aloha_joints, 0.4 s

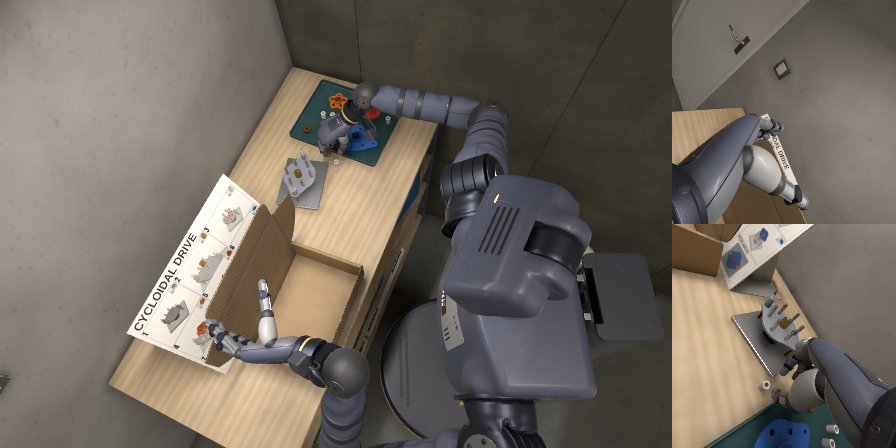R joints -32 53 35 98 82 -58 -37, 385 -540 62, 5 1 -100, 96 28 5, 11, tips 15 29 125, 15 65 125, 7 44 75, -10 40 66, -21 39 60. L joints 46 11 -35 140 8 -96 132, 491 7 448, 54 -84 -5, -80 -53 27, 96, tips 15 12 123, 21 -106 124, 4 -106 125, -13 -107 122, -28 -104 102. Torso joints 744. Base. Camera 232 179 1198, 11 -39 -91, -99 -3 -11
[0.804, 0.199, -0.609, 2.438, 0.137, -1.671, 2.310, 1.00, 0.015, 0.012, 0.123, 0.021, -0.106, 0.124, 0.004, -0.106, 0.125, -0.013, -0.107, 0.122, -0.028, -0.104, 0.102, -0.558, 0.919, 0.616, 1.703, 1.423, -1.007, -0.644, 0.11, 0.015, 0.029, 0.125, 0.015, 0.065, 0.125, 0.007, 0.044, 0.075, -0.010, 0.040, 0.066, -0.021, 0.039, 0.060, 0.744, 0.000, 0.000, 0.000]

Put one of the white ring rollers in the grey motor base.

[0.804, 0.199, -0.609, 2.438, 0.137, -1.671, 2.310, 1.00, 0.015, 0.012, 0.123, 0.021, -0.106, 0.124, 0.004, -0.106, 0.125, -0.013, -0.107, 0.122, -0.028, -0.104, 0.102, -0.556, 0.903, 0.595, 1.699, 1.414, -0.990, -0.656, 0.12, 0.015, 0.029, 0.125, 0.015, 0.065, 0.125, 0.006, 0.044, 0.074, -0.010, 0.040, 0.065, -0.021, 0.039, 0.060, 0.744, 0.000, 0.000, 0.000]
